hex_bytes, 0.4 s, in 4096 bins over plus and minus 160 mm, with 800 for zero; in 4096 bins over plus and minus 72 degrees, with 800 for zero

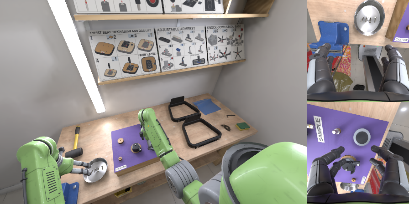R -35 683 415, 0 100 0, 52 0 -85, 64, tips 18 -40 147, 18 40 147, -18 40 147, -18 -40 147. L -396 624 192, 0 100 0, 92 0 40, 126, tips 18 74 147, 18 -74 147, -18 -74 147, -18 74 147. Base. Camera 850, 0 63 78, 100 0 0

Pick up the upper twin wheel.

9528BF8328038006BB7E88008008008008008008008008008008008008018077FF800800800000800800800800800800800800800800800800800800800
